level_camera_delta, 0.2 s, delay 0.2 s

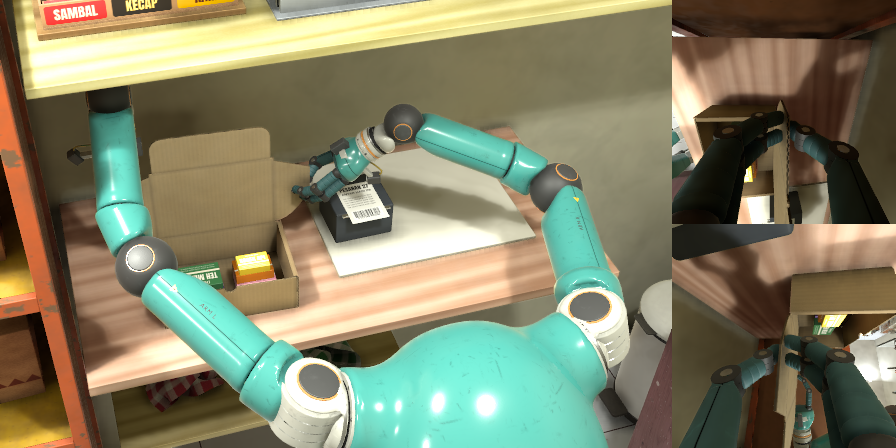R -35 1169 1425, -77 63 -2, 12 11 -99, 0, tips 0 -8 145, 12 7 146, -12 7 146. L -352 1131 1346, -3 99 12, -24 -12 96, 0, tips 0 8 144, 12 -7 146, -12 -7 146. Base. Camera 2194, 2 66 75, 100 -2 0

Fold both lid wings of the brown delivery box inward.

R501499493501517500500t500516492i500488494m500486494 L502499494500483500500t500485493i500511495m500511495 B500500500
